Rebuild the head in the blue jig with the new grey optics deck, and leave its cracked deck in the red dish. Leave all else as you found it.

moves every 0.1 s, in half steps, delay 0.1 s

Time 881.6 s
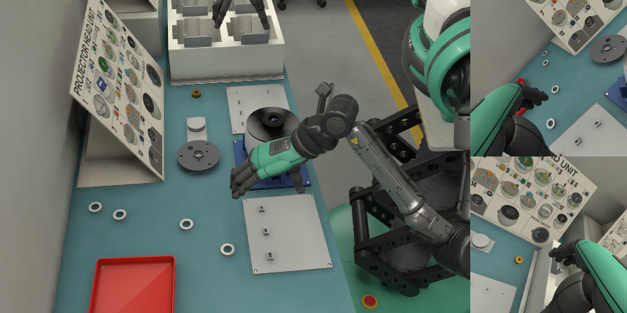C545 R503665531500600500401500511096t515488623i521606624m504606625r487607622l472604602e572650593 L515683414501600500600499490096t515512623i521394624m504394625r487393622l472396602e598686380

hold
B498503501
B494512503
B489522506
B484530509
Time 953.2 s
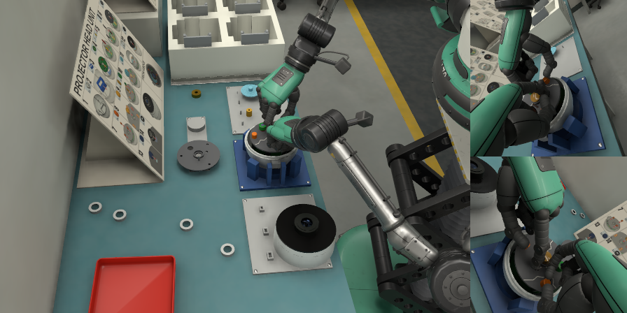C545 R523695473500600500421500439000t517535606i521556608m507543566r490540559l479540553e576649567 L528697448496599511539511408000t533422594i529390621m505460564r490463559l478463554e589686365

R498484501t503517490i502483489m500501498l500501499
R497492503m500501498r499501499l500501499 Li498512504
Rt503514492i503487492r499501499
Rt503509495i502491495m500501498r499501499l500501499 Li499512504
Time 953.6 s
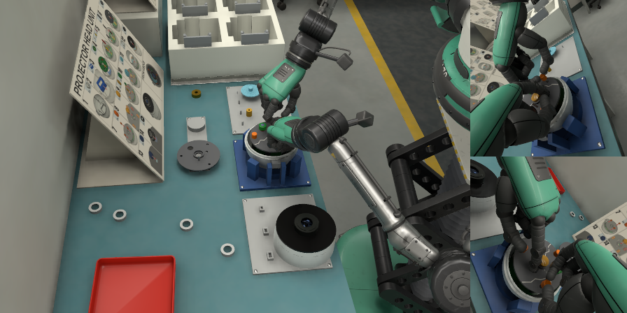C545 R523693473500600500421500439000t516534607i519555608m507544563r490542557l478541551e576648567 L528697448496599510539511408000t533422594i528390621m505460564r490463559l478463554e589686365

Ri502492495m500501499r500501499
hold
R498496510t502507496i500493496r500501499 L500514497
R498486525t502507497i500494497 L502496493i498512504
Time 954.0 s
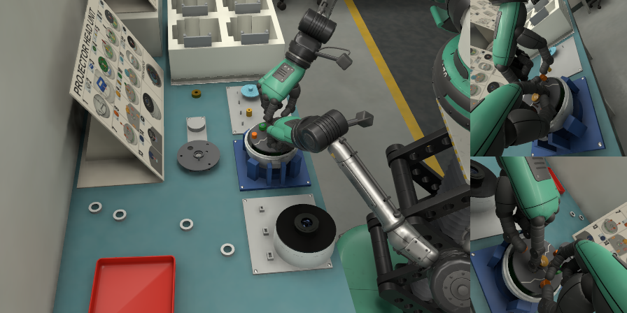C545 R523693473500600500421500439001t517534607i520555608m507545562r490543556l478542551e576648567 L528697447496599510539511409000t533422594i529390621m505460564r490463559l478463554e589686365

R497484552t502506497 L494474489
R498490582500502500500 L477458482i499511503
R502498602500504500500i500495497m500500501 L465460480i500500499
R503500610500504500500t502505497 L458478483i501494498
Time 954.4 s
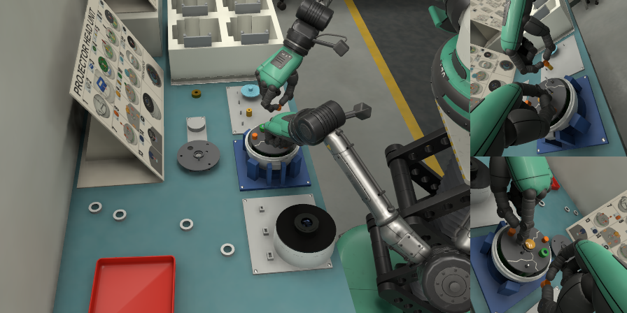C545 R523690487500600500420500440001t517534607i519555608m507545562r490543555l478542551e588644577 L525690445498600506539506408000t533422594i527402625m505460564r490463559l478463554e582683366

R500502612502504499500r500500501 L463494487i501490497
R498504611502504499500l500500501 L481502493i501491497
R500522597i501495498
R500558572500502500500m500499501
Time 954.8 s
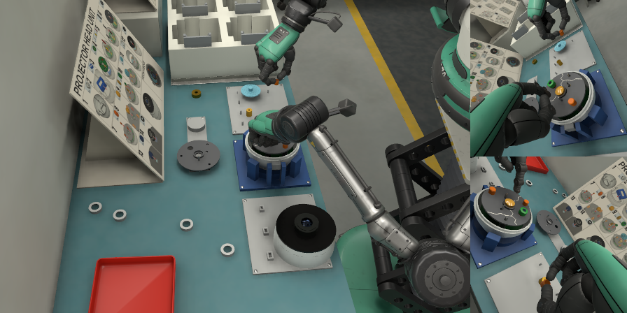C545 R523691511500600500419500442001t518534607i519556608m507545563r490543556l478542551e605639584 L519689442498600505539506408000t533422594i528392622m505460564r490463559l478463554e580682367

R500584544i501495497
R500590518t501506497i501494497e499512498
R500576503t501507496i501493496
R500552497t501508496m500501499r500500499
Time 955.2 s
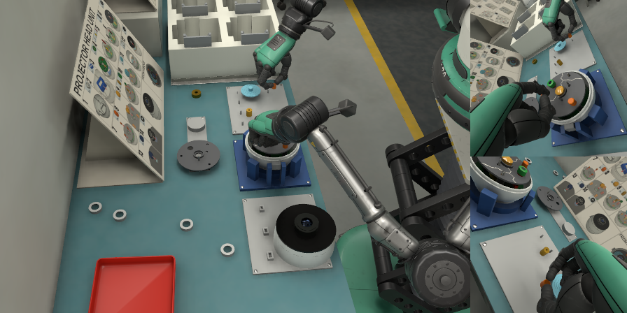C545 R523708520500600500418500442001t518534607i519556609m507544564r490543557l478542552e606641585 L519689442498600505539505408000t533422594i529390621m505460564r490463559l478463554e580682366

R503536497i502492496l501500499
R500526500
R500518500i502492495
R502510499i500494496
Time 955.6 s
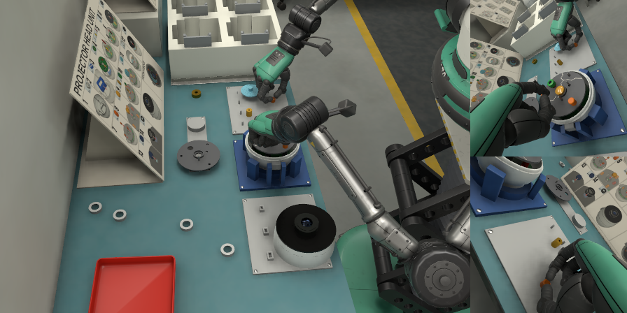C545 R523715519500600500418500442001t518534607i520555608m507545563r490543556l478542551e605643584 L519689442498600505539506408000t533422594i529390621m505460564r490463559l478463554e580682367

Ri500493496
Rt501509496i501492496 L498500501
Rt502510496i502491496
R500506500t501505498i501495498
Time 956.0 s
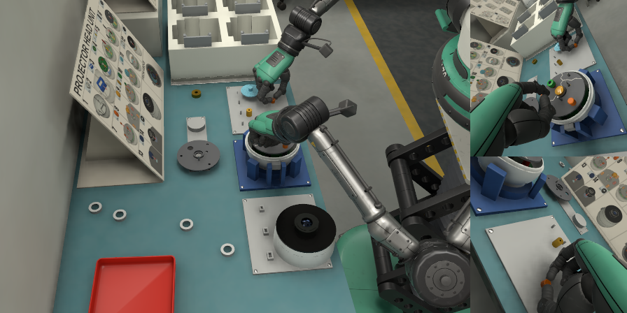C545 R523716519499600500418500443001t518534606i519556608m507545563r490543556l478542551e605643584 L519689442498600505539506408000t533422594i529390621m505460564r490463559l478463554e580682367

R500504500t500501500i500499500
R500502500t500499500i500501500
Rt500498500i499502500
Rt500497500i499503500
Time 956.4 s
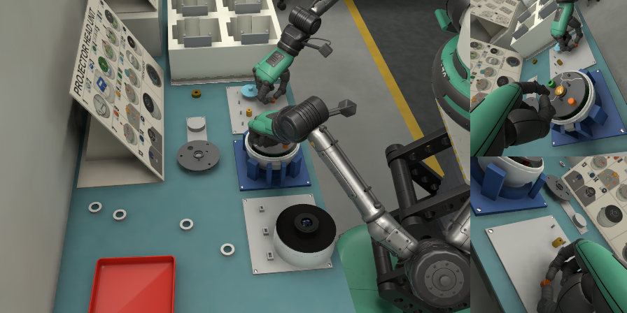C545 R523716519500600500418500442002t518533606i519557608m507545563r490543556l478542551e605643584 L519689442498600505539506408000t533422594i529390621m505460564r490463559l478463554e580682367

Rt500496500i499503500
Rt500492501i499510500m500499504r500498502l500499501
Rt500494501m500499506r500498506l501498505
R502488499t500497500i499507500r500500505l500498504 L500508497
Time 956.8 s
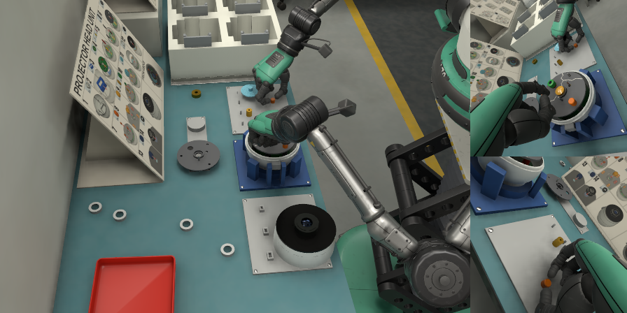C545 R523716519500600500418500442014t517526607i518565608m507544566r490541558l478541552e605643584 L519689442498600505539506408000t533422594i529390621m505460564r490463559l478463554e580682367

R500464500m500500506r500499504l501498504 L501526494
R500436500m500500505r500500502l500499505 L499536496
R501412502m500499505r500500502 L498534501
R498406488499502498500r500500502 L499530506
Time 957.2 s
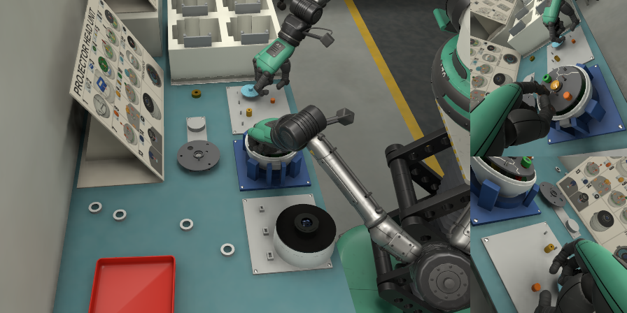C545 R523700519500600500418500443015t518526606i517568608m507544573r490541563l478539559e608639585 L519696442498600506539506408000t533422594i529389621m505460564r490463559l478463554e583683366

R492418462499504498500r500500502 L499528508
R485444432502506499500r500500502 L498530507
R479474409502508499500r500500502e423516473 Li500502501
R474494397500510500500e410520460 Li500505503
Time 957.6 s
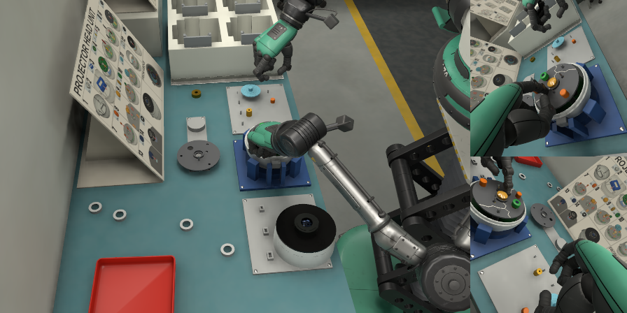C545 R521690505500600500416500446014t518526606i517568608m507543574r490541565l478539559e597640582 L519697443496600509539510408000t533422594i529385619m505460564r490463559l478463554e584684366

R474502394500510500500 Li500506503
R477502394500510500500 Li500507504
R477500394498510501500
R478500404498508501500 Li499508503
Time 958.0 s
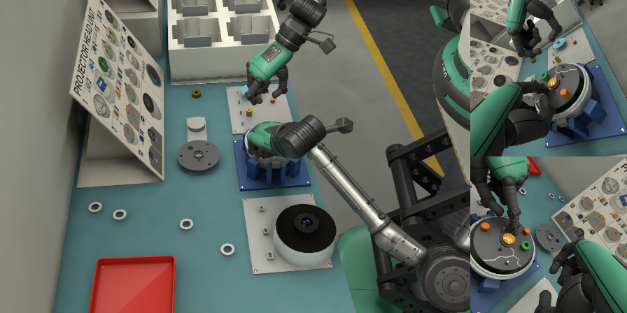C545 R516690482500600500412500453014t518526606i517568608m507543574r490541566l478539559e577646569 L519697443496599510539511409000t533422594i529386620m505460564r490463559l478463554e585685366

R481502424500506500500e443508444 Li499506503
R488502451500504500500 Li499507503
R493500480 Li499510503
hold
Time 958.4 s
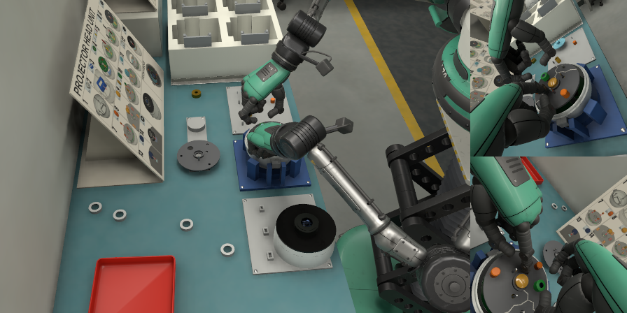C545 R513690470500600500410501456014t518526606i517568608m507543574r490541566l478539559e569647560 L518697443496599510539511409000t533422594i529386620m505460564r490463559l478463554e585685366

Li499511504
Li499510504
R498506501 Li499510504
R498518501 Li499512504
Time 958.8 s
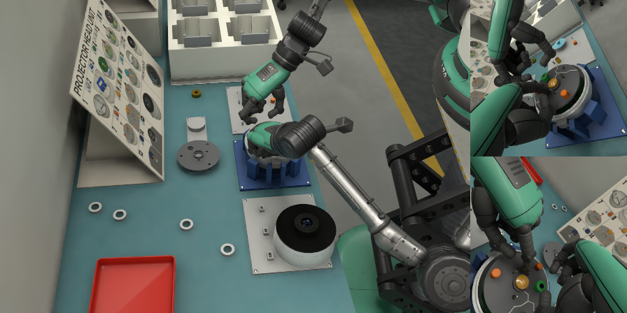C545 R513691470500600500410500456014t518526606i517568608m507543574r490541566l478539559e569648560 L518697443496599510539511409000t533422594i529387620m505460564r490463559l478463554e585685366

R497528503
R497528503 Li498513504
R498522501 Li498513505
R497512500 Li498514505
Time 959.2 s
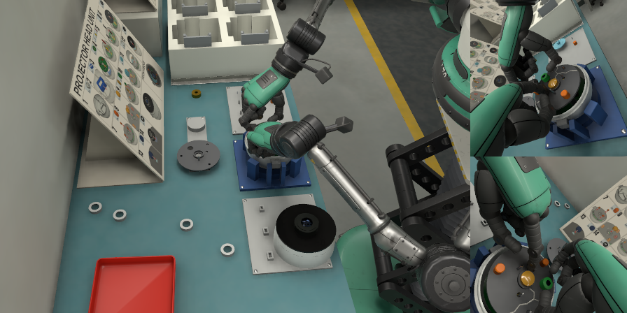C545 R514696471500600500410500456014t518526606i517568608m507543574r490541566l478539559e570650560 L518697444496599510539511409000t533422594i529388620m505460564r490463559l478463554e585685366

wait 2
Li499515505
hold
Li499515505
R497500500
Li498515504
hold
Li498516504
Li498517505
Rt500505500i501495500 L500524497
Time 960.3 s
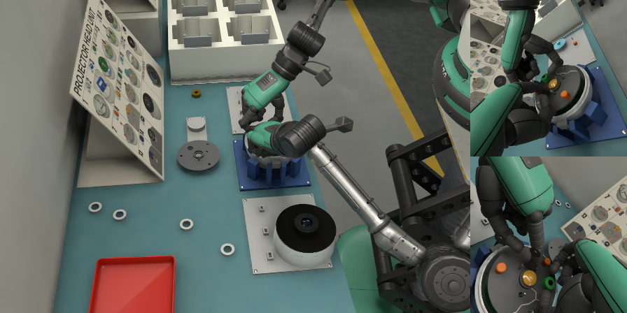C545 R513696470500600500410500456014t518526606i517568608m507543574r490541566l478539559e569650560 L518697444496599510539511409000t533422594i529389620m505460564r490463559l478463554e584685366

Li498517505
Ri501495500 Li498518505
Rt500502500i500495500
Ri500495500
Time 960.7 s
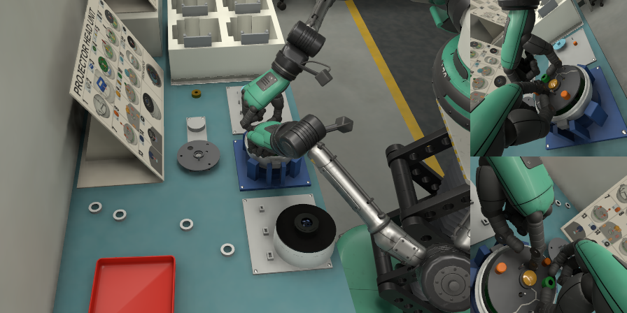C545 R513696470500600500410500456007t518531606i518562608m507543574r490541566l478539559e569650560 L518697444496599511539511409000t533422594i529389621m505460564r490463559l478463554e585685366

Rt500502500i500495500 Li498519505
Rt500500499i500498498
Rt501507496i502493495m500500498r500500498l500500498
Rt501513493i502488492m500500497r500500497l501500497 Li498520505
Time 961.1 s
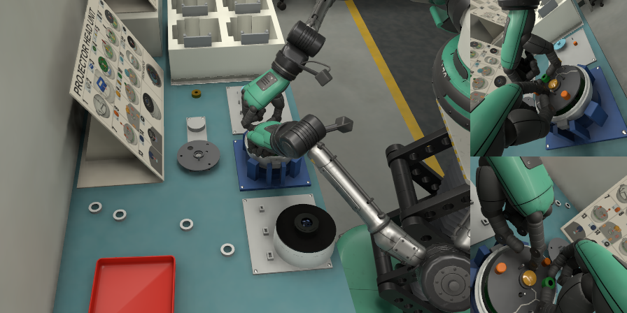C545 R513696470500600500410500456005t518531606i518559607m507543574r490541565l478539559e569650560 L518697444496599511539511409000t533422594i529389621m505460564r490463559l478463554e584685366

Rt501514493i502487493m500500497
R497498500t501515493i503485492m500500497r500500497l501501497
R497494500t501511495i502488494m500500497r500500497
R497490500t500506497i501492496m500500497l501501498 Li498520506
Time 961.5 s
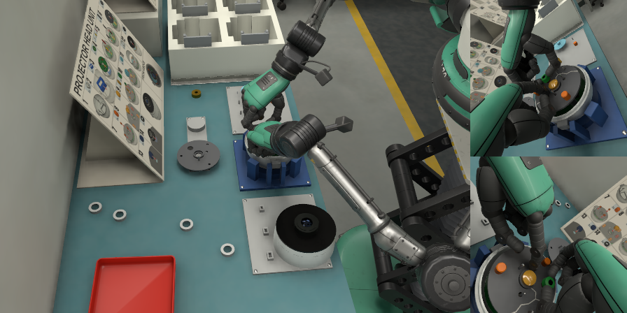C545 R513696470500600500410500456004t518532607i518559608m507543570r490541561l479540555e569650560 L518697444496599511539511409000t533422594i529389621m505460564r490463559l478463554e584685366

R497486500t501508495i502491495m500500497r500500497l500500498
R498490501t500506497i501493496m500500497l500500498 Li497520506
R497490503m500500497r500501497l500500498
R496486501m500500497l500501498 Li498520505
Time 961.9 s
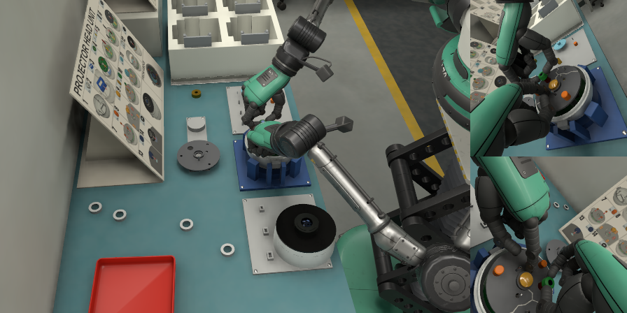C545 R513692471500600500410500456004t518532607i518559608m507543565r491541558l479540553e569649560 L518697444496599511539512409000t533422594i529390622m505460564r490463559l478463554e584685366

R497478500 Li498519505
R499480498m500501498r499501499
R497488500
hold
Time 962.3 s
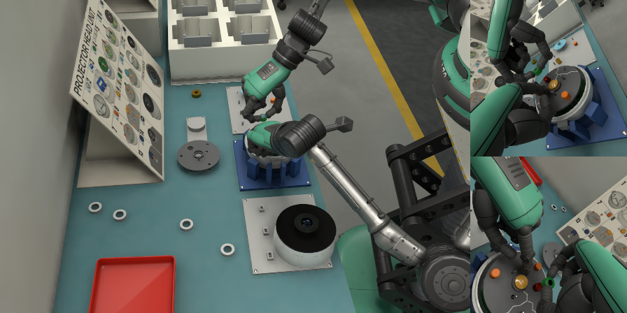C545 R513689470500600500410500456004t518532607i518559608m507544563r490542557l479541552e569648560 L518697444496599511539512409000t533422594i529390622m505460564r490463559l478463554e584685366

R497502500 Li498519504
hold
hold
R505500522500498500500
R514498548500494500500t500505497m500501500r500501499l500501499 Li498520505
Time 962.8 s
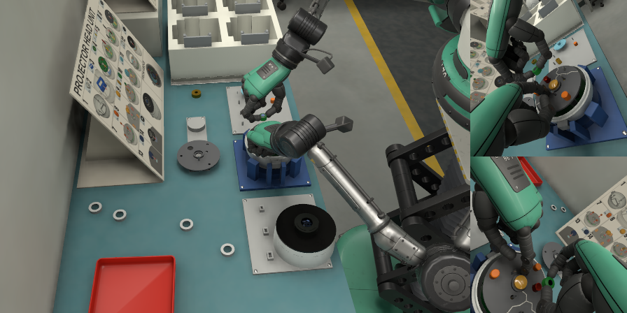C545 R515689474500600500411500455004t518532607i518559608m507544563r490542557l478541551e570647561 L518697444496599511539512409000t533422594i529389621m505460564r490463559l478463554e584685366

R524498576500490500500i501494497e561480564
R531500594499488498500t500504498
R533504602499486498500
R533514600502486499500t500505497i501493496 Li497520505
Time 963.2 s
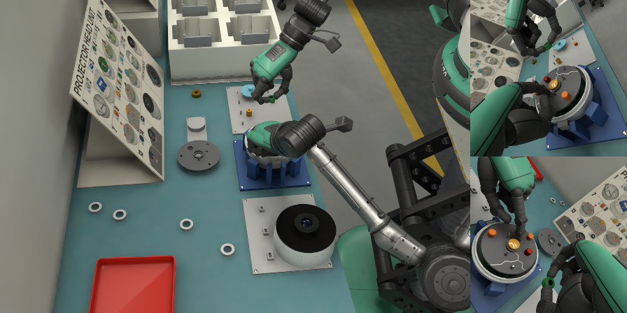C545 R521689491500600500415500448005t518532607i518559608m507545563r490543556l478542551e587643576 L518697444496599511539512409000t533422594i529390621m505460564r490463559l478463554e585685366

R523544577502488499500
R512578549t501506496i502492495
R505596525499498498500t501507496i502491495
R501596507
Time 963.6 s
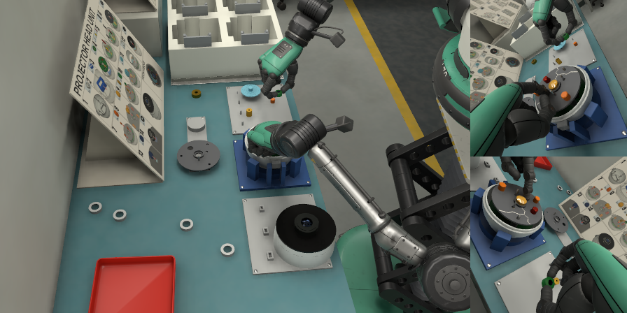C545 R525703503500600500418500443005t518532606i519559608m507545563r490543556l478542551e599644582 L518697444496599511539512409000t533422594i528390621m505460564r490463559l478463554e585685366

R499576498t500508496
R499552498 Li498521505
R497534500
R497524500e493502498
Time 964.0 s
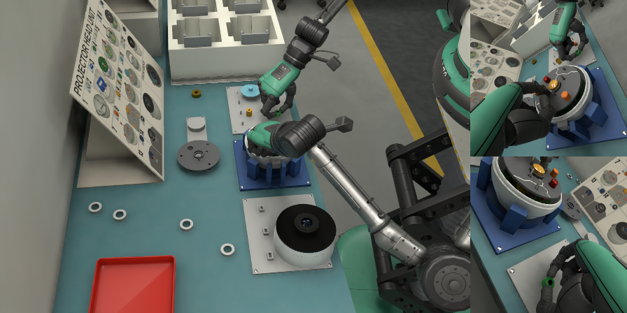C545 R525716503500600500418500443005t518532607i519559608m507545563r490543556l478542551e598648580 L518697444496599511539512409000t533422594i529390621m505460564r490463559l478463554e585685366

R497514500
hold
hold
Rt501506497i501493497
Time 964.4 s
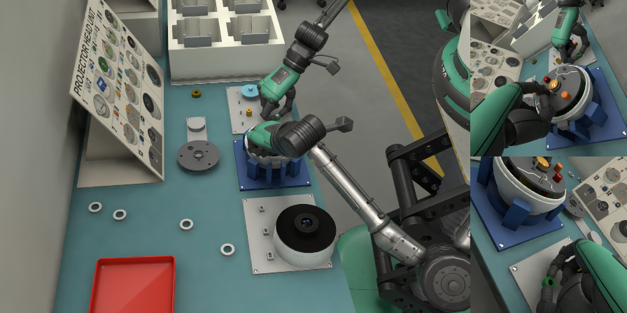C545 R525717503500600500418500443005t518533606i519559608m507545563r490543556l478542551e597648580 L518697444496599511539512409000t533422594i529390621m505460564r490463559l478463554e584685366

Rt500502499i500497499
Rt500499500i500501500
Rt500498500
Rt500497500i500502500 Li498521506
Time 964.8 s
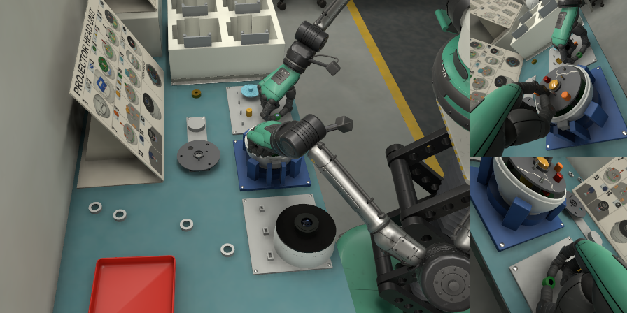C545 R525717503500600500418500443006t518532606i518561608m507545563r490543556l478542551e597648580 L518697444496599511539512409000t533422594i529390621m505460564r490463559l478463554e584685366

Rt500497500i500502500
Rt500497500i500503500
Rt500499500i500503500
R497496500
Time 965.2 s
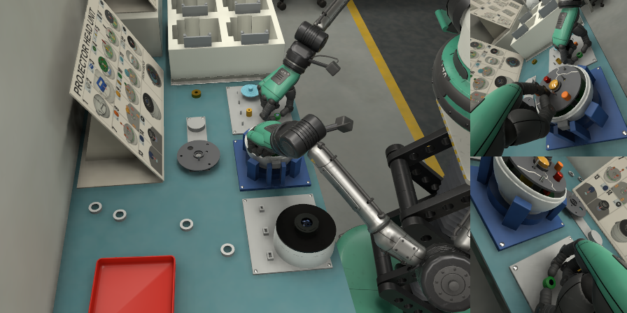C545 R525717503500600500418500443011t518528606i519563608m507545563r490543556l478542551e597648580 L518696444496599511539512409000t533422594i529390622m505460564r490463559l478463554e584685366

R497478500t500501500i500502500 Li497521505
R497456500i499501500m500499504r500499502l500499501
R497430500m500498507r500498506l501498505 Li497520504
R496412498m500498508r500499505l500498504
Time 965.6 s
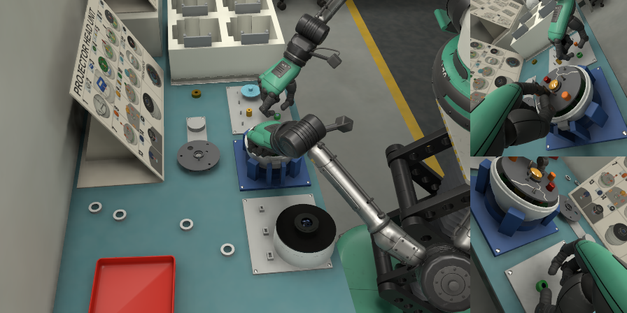C545 R525708503500600500418500443010t518529606i518565608m507544567r490542558l478541552e598645581 L518696444496599511539512409000t533422594i529390622m505460564r490463559l478463554e584685366

R490408488m499500506r500499503l501498504 Li498519504
R486418470502502499500m499500504r500500502l500499504 Li498520504
R474450441502508499500r500500502
R462482417500512500500m500500502r500500502e415516451
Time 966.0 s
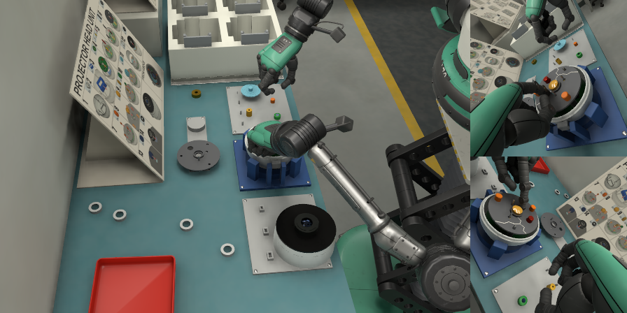C545 R523691496500600500416500445010t518529606i518565608m506543573r490541562l478539558e592643579 L518696444496599511539512409000t533422594i528390621m505460564r490463559l478463554e584685366

R458498405500512500500r500500502l501500502e408518439
R458500402500512500500r500500502e411518428
R459502404500512500500r500500502e419518424
R460500411500510500500 Li498520505
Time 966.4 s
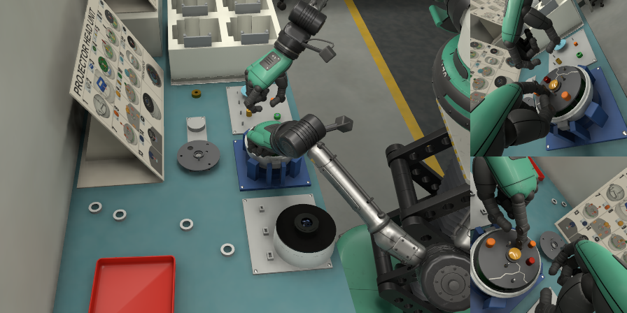C545 R514690476500600500412500453010t518529606i518565608m506543574r490541565l479539559e572647564 L518697444496599511539512409000t533422594i529390621m505460564r490463559l478463554e585685366

R468502427500508500500r500499501
R476502447498508501500
R487502472
R494502492
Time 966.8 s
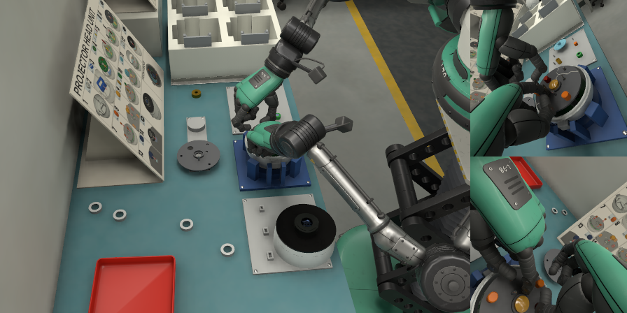C545 R509690463500600500409500458010t518529606i518565608m506543574r490540566l479539560e564649553 L518697444496599511539512409000t533422594i529390621m505460564r490463559l478463554e584685366

hold
hold
hold
hold
R496516501 Li497520506
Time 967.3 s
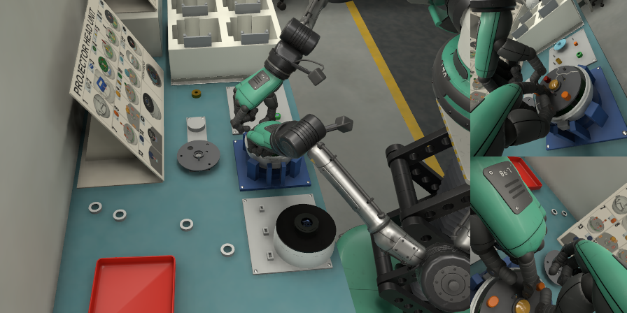C545 R509691464500600499409500458010t518529606i518565608m506543574r490540566l479539560e564649553 L518697444496599511539512409000t533422594i529390621m505460564r490463559l478463554e584685366

R496530501
R496534501
R496528501 Li498519505
R497518500 Li497521505
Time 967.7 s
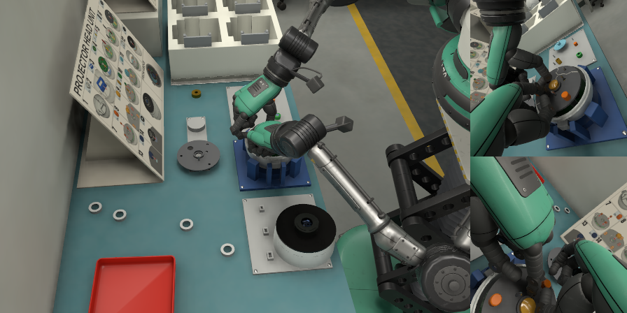C545 R508697464500600500409500458010t518529606i518565608m506543574r490540566l479539560e565651553 L518696444496599511539512409000t533422594i529390622m505460564r490463559l478463554e584685366

hold
Li497520504
Li498520504
Li498518504
R497502500 Li498519504
hold
R497504500
hold
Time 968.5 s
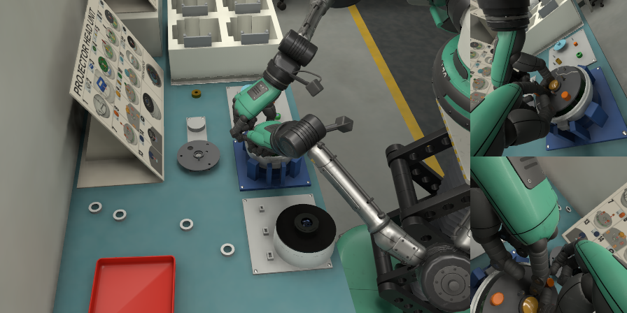C545 R508697464500600499409500458010t518529606i518565608m506543574r490540566l479539560e565652553 L518697444496599511539512409000t533422594i529390621m505460564r490463559l478463554e584685366

hold
hold
Li498519505
hold
R497504500
Rt500501500
hold
hold
R497504500 Li498520505
hold
Rt501500501
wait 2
R497506500t501505500i501495500
hold
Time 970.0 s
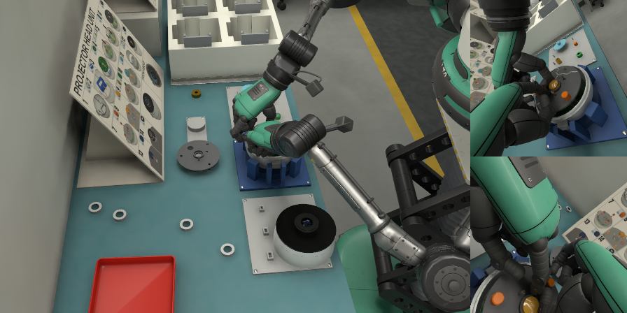C545 R508698464500600499409500458009t517530606i518564608m506543574r490540566l479539560e565652553 L518697444496599511539512409000t533422594i529390621m505460564r490463559l478463554e584685366

Rt500504500i500495500
Ri500495500
Rt500500499i500497498
Rt501506497i502491495m500500498r500500498l500501498
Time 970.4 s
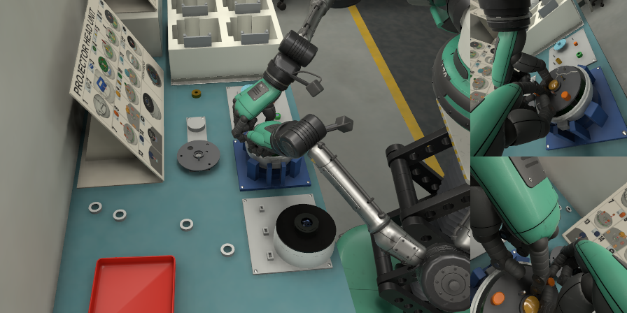C545 R508698464500600499409500458004t517533606i518560609m506543574r490540566l479539560e565652553 L518697444496599511539512409000t533422594i529390621m505460564r490463559l478463554e584685366

Rt502513494i503486491m500500497r500500497l501500497
Rt502514493i503485490m500500497
R499500498t502515493i504483490m500500497r500500497l501500497
R499494498i503483490m500500497r500500497
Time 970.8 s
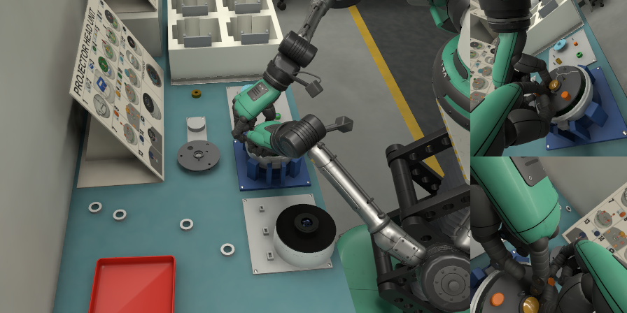C545 R508698464500600499409500458002t518534605i518560608m506543570r490540562l479539556e565652553 L518697444496599511539512409000t533422594i529390621m505460564r490463559l478463554e584685366

R499490498m500500497l500500498 Li497520505
R499486498m500500497r500500497l500500498
R497480500
R499478498t501516491i504482488m500500497r500501497l500501498
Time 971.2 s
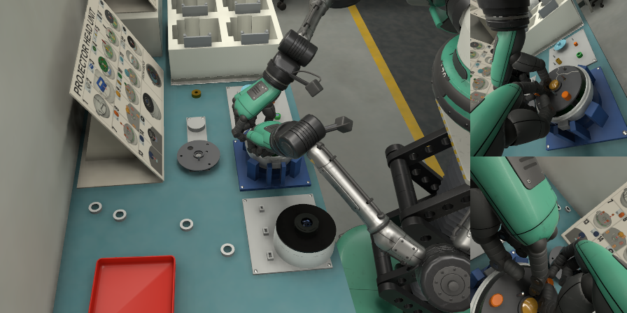C545 R508696464500600499409500458000t518536605i519556607m506543567r490540559l479539554e565651553 L518697444496599511539512409000t533422594i529390621m505460564r490463559l478463554e584685366

R498486501t501514493i503486492m500500497l500501498
R497498500502500499500t501509496i502490495r500501498e497490500
Rt500506498i501493497m500501498l500501498
R497502500r499501499
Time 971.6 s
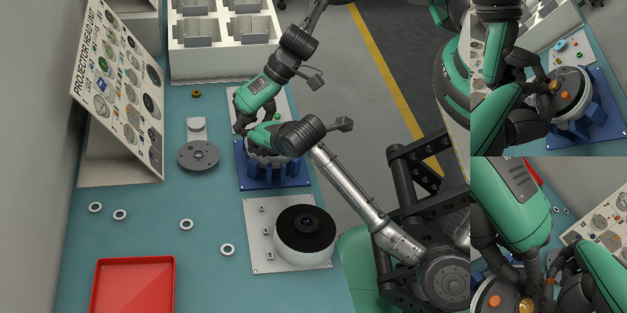C545 R508694464500600500409500458000t517536606i519557608m506544563r490541557l478541551e564649553 L518696444496599511539512409000t533422594i529390621m505460564r490463559l478463554e585685366

Rl500501499
R502498512500498500500t501506497i501494497m500501499r499502499l500501500 L502516496
R508494532500496500500t501505497 L502502493
R515494558500494500500i501495497 L502482490
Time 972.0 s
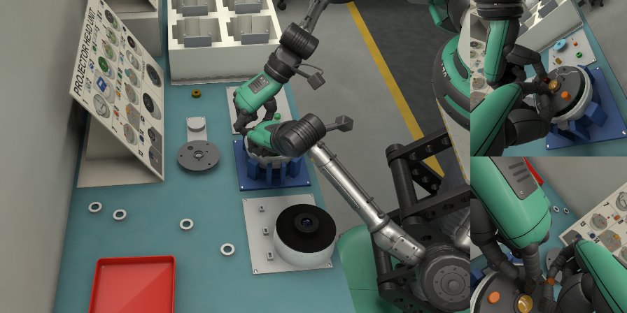C545 R509693467500600500410500457001t517535606i518557608m506545563r490543556l478542551e566649556 L518696444497599509539510408000t533422594i528394623m505460564r490463559l478463554e584684366

R525498583500492500500t501504498i501495498 L505460491
R532500598500490500500 L504456499493494498500
R534500604499490498500 L502468512496480498500i502488497
R536500606500488497500t500506497i501495497 L502484522496470498500i502482496
